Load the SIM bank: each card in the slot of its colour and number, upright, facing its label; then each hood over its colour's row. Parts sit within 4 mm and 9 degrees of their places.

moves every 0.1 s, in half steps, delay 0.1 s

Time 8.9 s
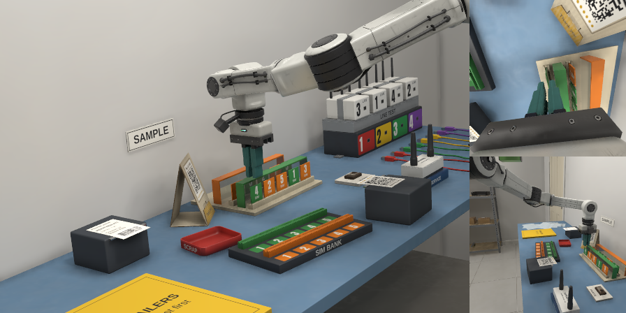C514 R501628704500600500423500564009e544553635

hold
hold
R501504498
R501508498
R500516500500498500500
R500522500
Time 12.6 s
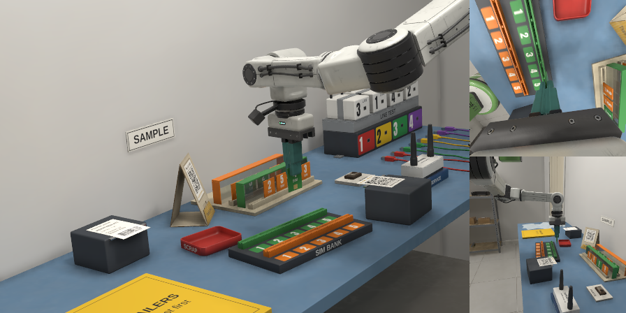C514 R523619662500600500432500573002e563548592

R506554487
R503540497
R500526500
R500510500
R500502500
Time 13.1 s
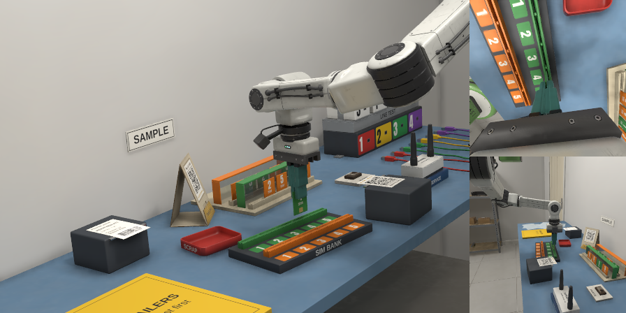C514 R524629659500600500432501573002e568555591

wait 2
R499502502
R497506501
R497510501
R499510502
R500510500
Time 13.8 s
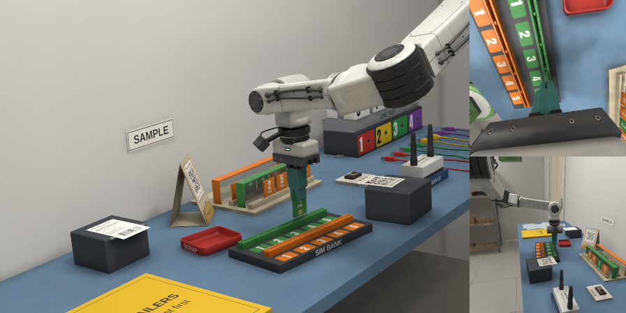C514 R524631659500600500432501573002e567555591

R500510500
R500510500
R502510501
R499512502
R500510500
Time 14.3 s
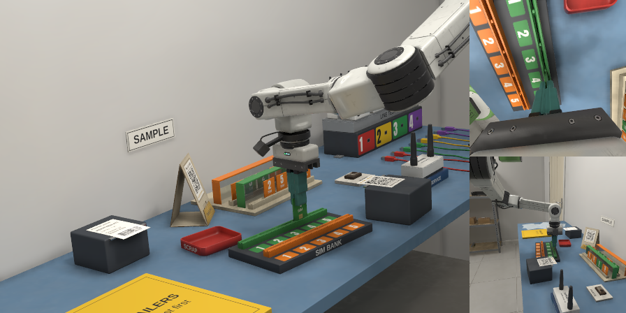C514 R524633659500600499432501573002e568557592

R500512500
R500512500
R499510502
hold
hold
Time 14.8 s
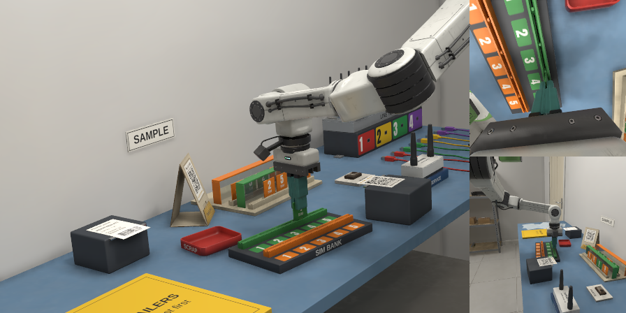C514 R524635659501600499432501573002e568558593

R500500500500500500500
hold
hold
hold
R500500500500500500512
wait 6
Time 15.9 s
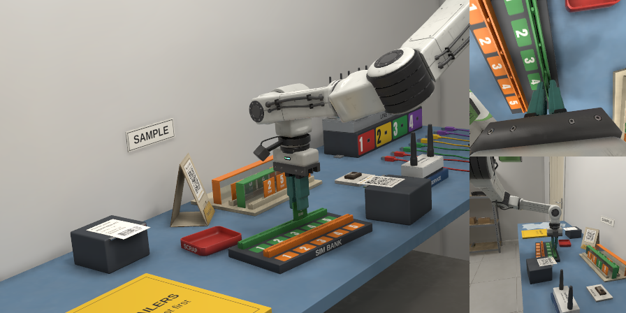C514 R524635659501600499432501573014e568558593

hold
R500496500
R499488502502500501500
R499474502
R499454504
R497442516500500500495
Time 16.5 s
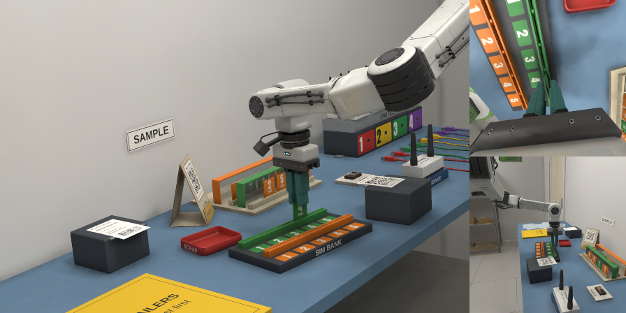C514 R524632660500600500432500573014e568557592

R493440536
R486448557500498500500
R479458579500494500500
R475472599500492500500
R473484607500490500500e440494590
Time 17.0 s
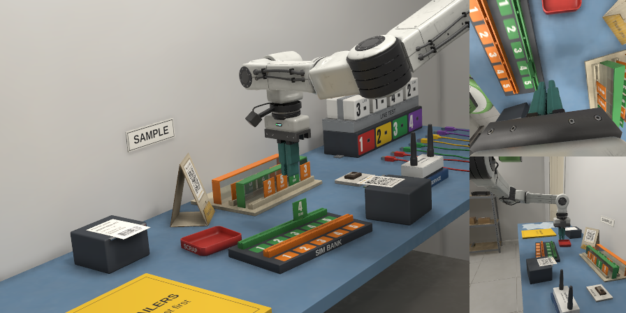C514 R520618673500600500430500572007e560552598

R473494607500490500500
R473500607499490502500
R475510605499490502500
R474520601502492501500
R477528587502496501500
